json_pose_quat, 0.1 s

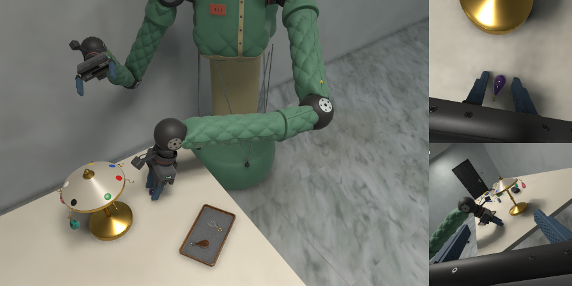R 611 -387 200, 91 41 -7, 37 -87 -32, 110. L 877 -158 17, 24 -34 -91, -81 -58 0, 40. Camera 1415 132 789, -69 -12 -71, -14 99 -4
{"right": {"position": [0.611, -0.387, 0.200], "rotation": [0.249, -0.731, -0.035, -0.634], "gripper": 0.110}, "left": {"position": [0.877, -0.158, 0.017], "rotation": [0.097, 0.870, -0.446, 0.186], "gripper": 0.040}}

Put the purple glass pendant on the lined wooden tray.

{"right": {"rotation": [0.249, -0.731, -0.036, -0.634]}, "left": {"rotation": [0.097, 0.870, -0.446, 0.188]}}
